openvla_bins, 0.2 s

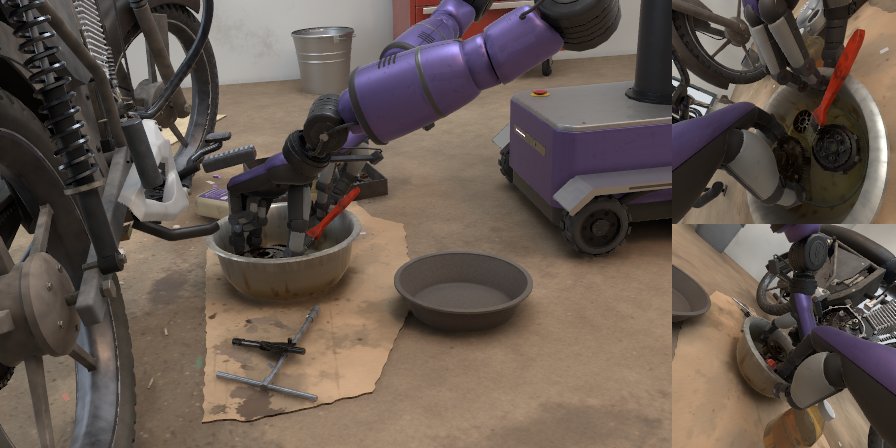R -28 -33 1682, -27 95 17, -58 -2 -81, 4, tips 27 68 216, 36 94 220, 7 101 219, -22 111 212, -48 96 191. L -141 68 1546, -17 97 18, 65 25 -72, 113, tips 27 -11 218, 42 -148 219, 10 -154 219, -18 -75 98, -39 -74 89. Camera 701, -6 -93 -37

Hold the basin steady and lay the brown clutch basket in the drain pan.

128 128 128 128 128 128 0 128 128 128 128 128 128 128 128 128 128 128 128 128 128 128 128 118 121 117 118 140 149 128 128 128 128 128 128 128 128 128 128 128 128 128 128 128
